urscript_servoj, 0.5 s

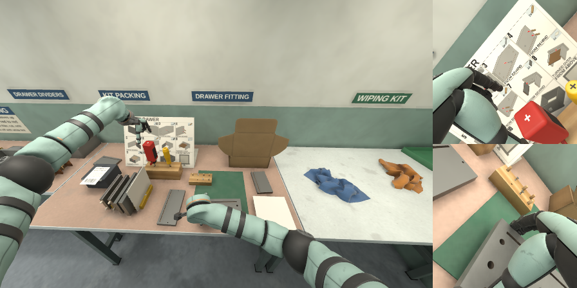R joints 50 5 -61 83 40 -106 107, 459 74 33, -1 -2 -100, 100 -2 -1, 81, tips 13 -17 101, 18 92 102, 3 92 104. L joints 77 55 -52 51 97 -73 26, 685 360 261, -2 -2 -100, -100 9 1, 61, tips 13 10 103, 13 -89 104, 5 -37 62. Torso joints 289. Base. Camera 126 5 631, 81 3 -59, 3 -100 0
servoj([0.8747, 0.0894, -1.0604, 1.4565, 0.7020, -1.8550, 1.8756]) # right
rq_move(0) # right
set_thumb([0.013, -0.017, 0.101]) # right
set_index([0.018, 0.092, 0.102]) # right
set_middle([0.003, 0.092, 0.104]) # right
servoj([1.3392, 0.9515, -0.9149, 0.8841, 1.6935, -1.2686, 0.4570]) # left
rq_move(63) # left
set_thumb([0.013, 0.010, 0.103]) # left
set_index([0.013, -0.089, 0.104]) # left
set_middle([0.005, -0.037, 0.062]) # left
set_torso([0.289])
set_base([0.000, 0.000, 0.0000])

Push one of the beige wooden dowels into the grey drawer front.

servoj([0.8920, 0.2030, -1.1381, 1.5843, 0.7240, -1.7031, 1.7257]) # right
set_thumb([0.010, 0.005, 0.104]) # right
set_index([0.017, 0.075, 0.106]) # right
set_middle([0.004, 0.082, 0.105]) # right
servoj([1.3038, 0.9344, -0.9360, 1.0273, 1.7295, -1.2352, 0.3944]) # left
rq_move(157) # left
set_thumb([0.013, -0.012, 0.105]) # left
set_index([0.013, -0.070, 0.106]) # left
set_middle([0.006, -0.036, 0.062]) # left
set_base([0.000, 0.000, -0.0001])
